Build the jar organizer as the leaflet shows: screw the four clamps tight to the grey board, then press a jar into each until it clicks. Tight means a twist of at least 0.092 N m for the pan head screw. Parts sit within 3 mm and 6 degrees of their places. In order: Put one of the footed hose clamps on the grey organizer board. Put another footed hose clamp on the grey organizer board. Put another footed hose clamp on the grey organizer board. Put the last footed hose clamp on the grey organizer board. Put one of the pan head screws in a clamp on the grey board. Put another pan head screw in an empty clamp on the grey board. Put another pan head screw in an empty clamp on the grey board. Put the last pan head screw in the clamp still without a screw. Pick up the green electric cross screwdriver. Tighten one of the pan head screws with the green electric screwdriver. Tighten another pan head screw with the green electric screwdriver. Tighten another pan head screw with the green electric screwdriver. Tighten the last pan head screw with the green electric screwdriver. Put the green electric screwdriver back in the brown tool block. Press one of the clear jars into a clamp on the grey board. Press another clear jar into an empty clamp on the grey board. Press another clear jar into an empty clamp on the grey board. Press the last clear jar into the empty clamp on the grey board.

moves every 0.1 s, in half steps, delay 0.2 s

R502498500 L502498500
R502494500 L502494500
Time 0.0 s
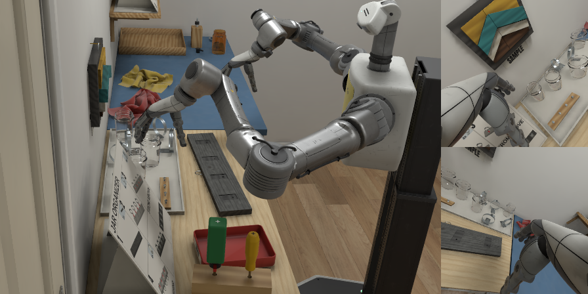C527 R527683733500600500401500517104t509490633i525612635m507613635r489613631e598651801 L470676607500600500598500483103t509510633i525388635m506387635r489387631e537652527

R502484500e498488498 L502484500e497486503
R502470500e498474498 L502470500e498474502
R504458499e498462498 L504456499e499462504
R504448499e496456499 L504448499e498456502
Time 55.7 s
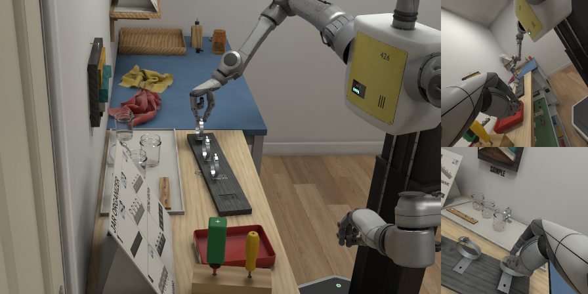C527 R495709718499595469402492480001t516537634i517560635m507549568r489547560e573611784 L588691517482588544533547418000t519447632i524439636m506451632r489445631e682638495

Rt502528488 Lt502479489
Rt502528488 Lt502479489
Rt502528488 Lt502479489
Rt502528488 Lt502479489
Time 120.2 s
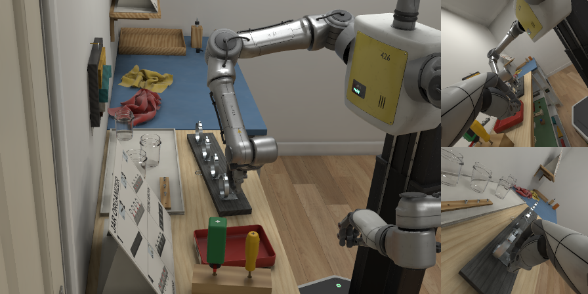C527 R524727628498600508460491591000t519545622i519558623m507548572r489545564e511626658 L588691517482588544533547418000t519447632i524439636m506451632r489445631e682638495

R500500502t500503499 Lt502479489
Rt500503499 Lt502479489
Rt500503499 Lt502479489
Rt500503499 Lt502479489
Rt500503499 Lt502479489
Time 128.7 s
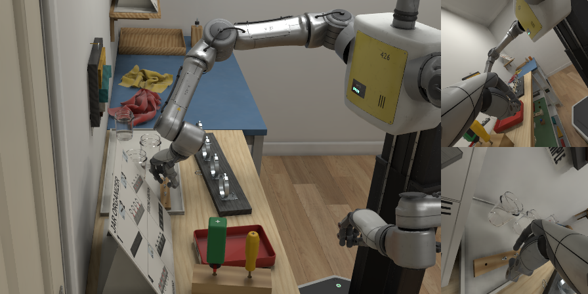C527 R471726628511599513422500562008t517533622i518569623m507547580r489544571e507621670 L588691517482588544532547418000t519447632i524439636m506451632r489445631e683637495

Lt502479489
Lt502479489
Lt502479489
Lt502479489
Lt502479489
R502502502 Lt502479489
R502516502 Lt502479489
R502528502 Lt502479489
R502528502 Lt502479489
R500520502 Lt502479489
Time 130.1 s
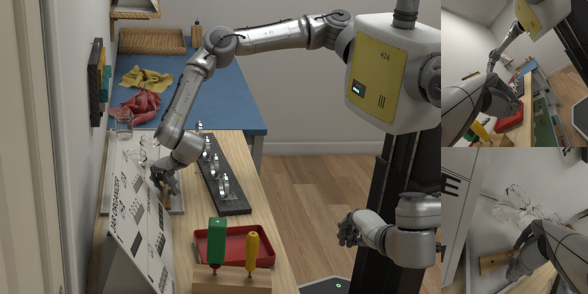C527 R471733628511598513422500562008t517533622i518569623m507547580r489544571e508626668 L588691517482588544532547418000t519447632i524439636m506451632r489445631e682637495

Lt502479489
Rt500501500i500498500 Lt502479489
Rt500504500i500496500 Lt502479489
Ri500496500 Lt502479489
Rt500504500i500495500 Lt502479489
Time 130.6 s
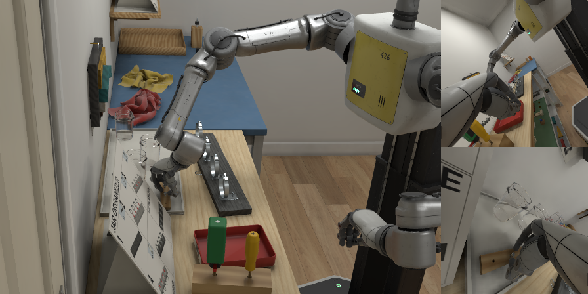C527 R471733628511599513422500562005t517535622i518566624m507547580r489544571e508627668 L588691517482588544532547418000t519447632i524439636m506451632r489445631e682637495

Rt501504500i501495500 Lt502479489
Rt501504500i501495500 Lt502479489
Rt501504500i501495500 Lt502479489
Rt500504500i500495500 Lt502479489
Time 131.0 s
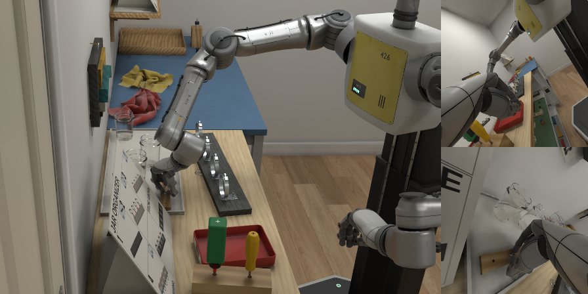C527 R471733628511599513422500562000t518539622i519561624m507547580r489544571e508627668 L588691517482588544532547418000t519447632i524439636m506451632r489445631e682637495

Rt500501500i500499499 Lt502479489
Rt500503499i500497498m500500498r500500498 Lt502479489
Rm500500496r500500497 Lt502479489
R501494504t500504499i500496499r500500497 Lt502479489
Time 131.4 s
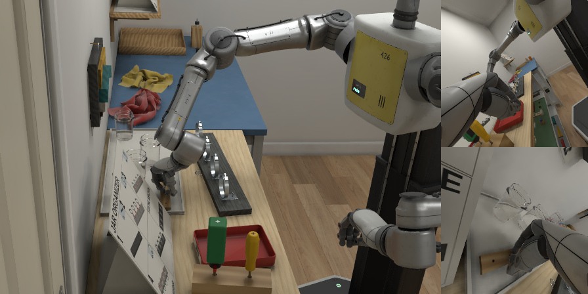C527 R471733628511599513422500562000t518540622i519559623m507547580r489544571e508626668 L588691517482588544532547418000t519447632i524439636m506451632r489445631e682637495

R501490504m500500497r500500497 Lt502479489
R500486502t500503499i500498499m500500497r500500497 Lt502479489
R500486502 Lt502479489
R500484502r500501498 Lt502479489
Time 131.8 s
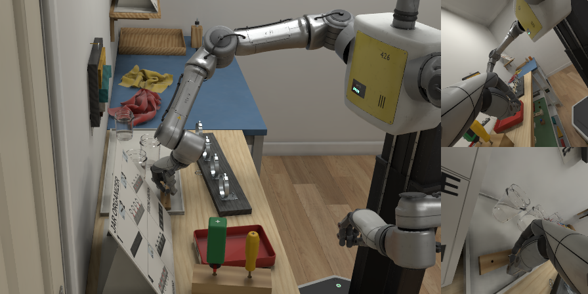C527 R471732628511599513422500562000t518541623i519558624m507547575r489544567e508625668 L588691517482588544532547418000t519447632i524439636m506451632r489445631e682638495

R501482504t500504499 Lt502479489
R501480504 Lt502479489
R501482504 Lt502479489
R502488502 Lt502479489
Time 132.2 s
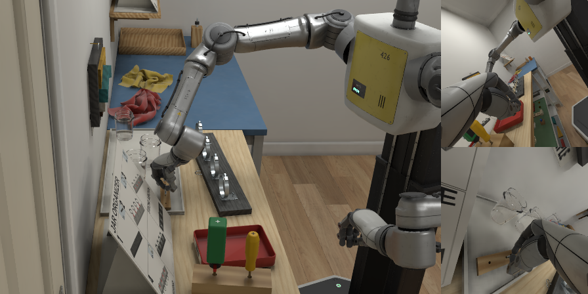C527 R471728628511599513421500562000t518541622i519559624m507547574r489545565e507623669 L588691517482588544532548418000t519447632i524439636m506451632r489445631e682637495

Lt502479489
Lt502479489
Lt502479489
Lt502479489
Lt502479489
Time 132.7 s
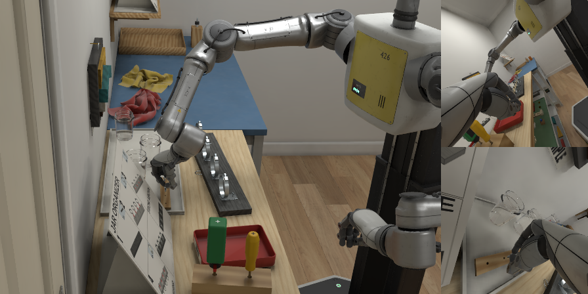C527 R471727628511599513422500562000t518542622i519559624m507547574r489545565e507622669 L588691517482588544532547418000t519447632i524439636m506451632r489445631e682637495

Lt502479489
Lt502479489
Lt502479489
Lt502479489
Lt502479489
Lt502479489
R501494504 Lt502479489
R503476503 Lt502479489
R505452505500502500500 Lt502479489
R508426509500504502500 Lt502479489
R513406512500504502500 Lt502479489
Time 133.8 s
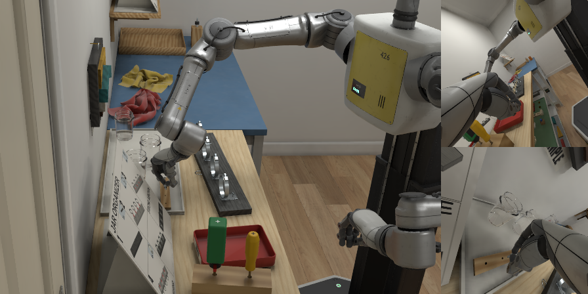C527 R472722628511599513422500562000t518542622i519559624m507547574r489545565e506618671 L588691517482588544533548418000t519447632i524439636m506451632r489445631e682637495

R517394515500506502500 Lt502479489
R522390518500508500500 Lt502479489
R527390521500508502500t500503498i501497499 Lt502479489
R534392523500510502500t500503498i501496499m500500499 Lt502479489
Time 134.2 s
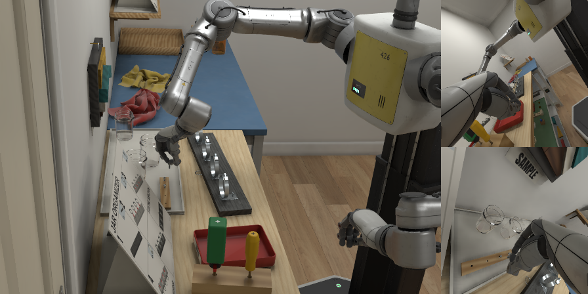C527 R475701631509599512424499566000t518542622i519559624m507547574r489545565e506602678 L588691517482588544532548418000t519447632i524439636m506451632r489445631e683638495

R541396530501512504500t500504498 Lt502479489
R551404538501516504500t499503499m500501498r500500499 Lt502479489
R565420545503520505500t499503499 Lt502479489
R577442553503522505500t499503499e515456530 Lt502479489
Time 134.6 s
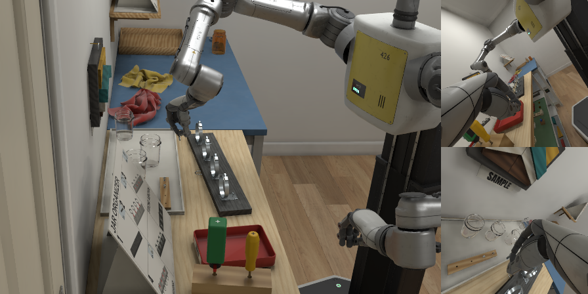C527 R483679636506599511430496572000t518542622i520559624m507547573r489545565e508587687 L588691517482588544532548418000t519447632i524439636m506451632r489445631e682638495

R584482560501524506500t499503499 Lt502479489
R584520560503524505500t499503499 Lt502479489
R575556553503522505500t499503499 Lt502479489
R563580544503520505500t499503499i500496498 Lt502479489
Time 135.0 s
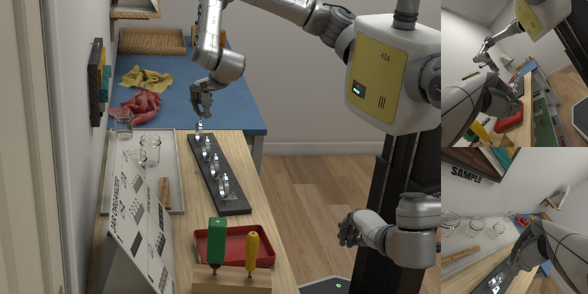C527 R500674648502599511443492582000t518542622i520559624m507548572r489545564e510582693 L588691517482588544532548418000t519447632i524439636m506451632r489445631e682638495

R553596538503516503500t499503499 Lt502479489
R544602532503512503500t499503499 Lt502479489
R536604525502510502500t499503499 Lt502479489
R529604520500510502500t499503499i501496498e490582472 Lt502479489
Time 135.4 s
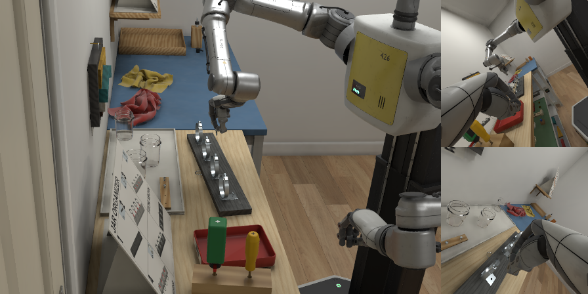C527 R511694655499599513454489588000t518542622i519559624m507548572r489545564e506595690 L588691517482588544533547418000t519447632i524439636m506451632r489445631e682638495

R522604516500508502500t499504499e493576469 Lt502479489
R517598513500504502500t499504499 Lt502479489
R512578510500502502500t499504499 Lt502479489
R510558508t499504499 Lt502479489
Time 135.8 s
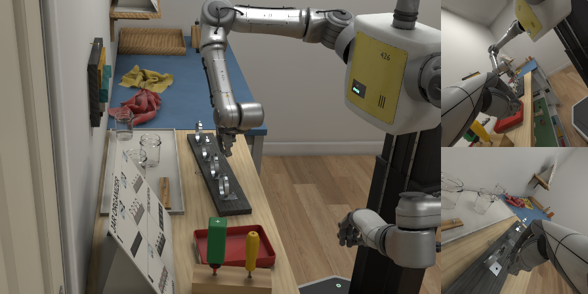C527 R516718659499599514459487590000t518542622i519559624m507548572r489545564e505612684 L588692517482588544532547418000t519447632i524439636m506451632r489445631e682637495

R505538505498502500500t499503499i501495498 Lt502479489
R503526503t499503499 Lt502479489
R500518502t499503499i500497498 Lt502479489
R500514502t499503499i500497498m500500501 Lt502479489
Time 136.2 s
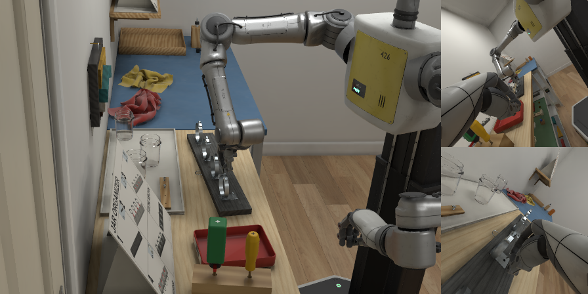C527 R517726659498599514460487591000t518542622i520558624m507548572r489545564e505620682 L588691517482588544532547418000t519447632i524439636m506451632r489445631e682637495

Rt499503498r500500501 Lt502479489
Rt499503499 Lt502479489
Rt499503499m500500501 Lt502479489
R501500504t499503499 Lt502479489
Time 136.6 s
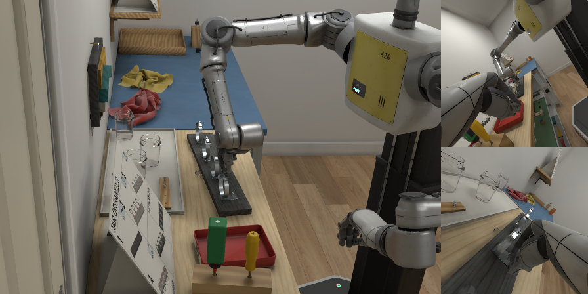C527 R517728659499599514460487591000t518542622i519559624m507548572r489545565e505622681 L588691517482588544533547418000t519447632i524439636m506451632r489445631e682638495

Rt499503499 Lt502479489
Rt499503499 Lt502479489
Rt499503499 Lt502479489
Rt499503499 Lt502479489
R502498502t499503499 Lt502479489
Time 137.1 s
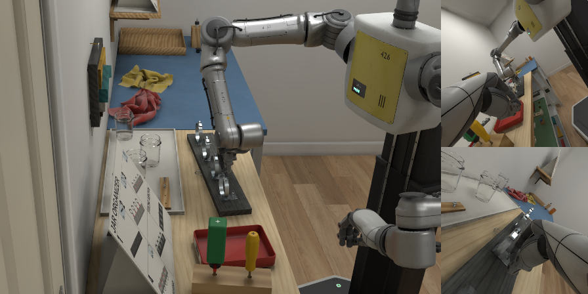C527 R517728659498599514460487591000t518542622i519559624m507548573r489545565e505622682 L588691517482588544532547418000t519447632i524439636m506451632r489445631e682638495

Rt499503499 Lt502479489
Rt499503499 Lt502479489
Rt499503499 Lt502479489
R500500502502500500500t499503499 Lt502479489
R500500502506500501500t499503499 Lt502479489
R502500500510500500500t499503499 Lt502479489
R504498499514500499500t499503499 Lt502479489
R502498500514498499500t499503499 Lt502479489
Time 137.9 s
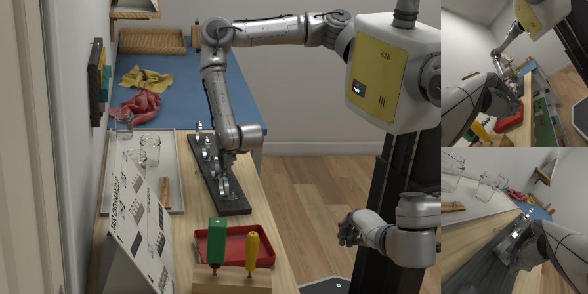C527 R517728659498599517460484590000t518542622i519559624m507548573r489545565e505623679 L588691517482588544533547418000t519447632i524439636m506451632r489445631e682638495

R502498502510498500500t499503499 Lt502479489
R502500502506500501500t499503499 Lt502479489
Rt499503499 Lt502479489
Rt499503499 Lt502479489
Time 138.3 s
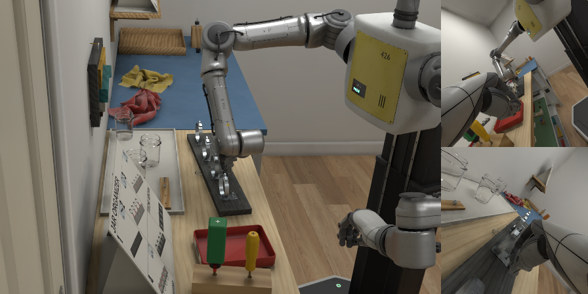C527 R518728659499597526460476588000t518542622i519558624m507548573r489545565e506624675 L588691517482588544532547418000t519447632i524439636m506451632r489445631e682637495

Rt499503499 Lt502479489
Rt499503499 Lt502479489
Rt499503499 Lt502479489
Rt499503499 Lt502479489
Rt499503499 Lt502479489
Rt499503499 Lt502479489
Rt499503499 Lt502479489
Rt499503499 Lt502479489
Rt499503499 Lt502479489
R501500504t499503499 Lt502479489
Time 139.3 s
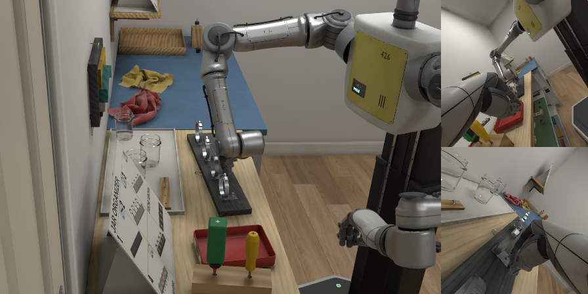C527 R518728659499597526460476588000t518542622i519558624m507548573r489545565e506625675 L588691517482588544532547418000t519447632i524439636m506451632r489445631e682637495

R501502504t499503498 Lt502479489
R501502504t499503498 Lt502479489
R501502504t499503499 Lt502479489
R501502504t499502499 Lt502479489
R501502504t499502499 Lt502479489
R501502504t499503499 Lt502479489
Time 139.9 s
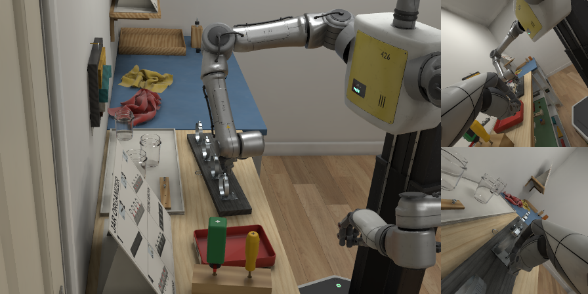C527 R518729659499597526460476588000t518542622i519559624m507548573r489545565e506625675 L588691517482588544532547418000t519447632i524439636m506451632r489445631e682637495

R501502504t499503499 Lt502479489
Rt499503499 Lt502479489
Rt499503499 Lt502479489
R500500502t499503499 Lt502479489
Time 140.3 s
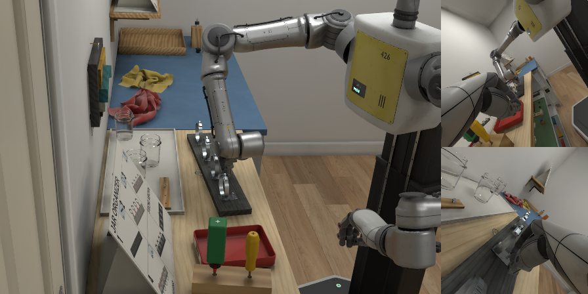C527 R517729660499597526460476588000t518542622i519558624m507548573r489545565e506626675 L588691517482588544532547418000t519447632i524439636m506451632r489445631e682637495

Rt499503499 Lt502479489
Rt499503499 Lt502479489
Rt499503499 Lt502479489
Rt499503499 Lt502479489
Rt499503499 Lt502479489
R503500503t499503499 Lt502479489
Rt499503499 Lt502479489
R502502502t499503499 Lt502479489
R500502502t499503499 Lt502479489
